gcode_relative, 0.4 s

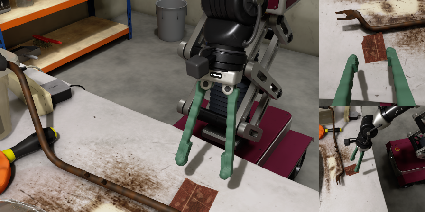R 695 273 766, 35 7 -93, 17 -98 -1, 59. Camera 1118 496 1183, -67 -50 -55, -59 81 -1

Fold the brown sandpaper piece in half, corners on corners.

G91 G1 X19.7 Y7.7 Z-29.1 A0.9 B0.5 C0.0 S59.0
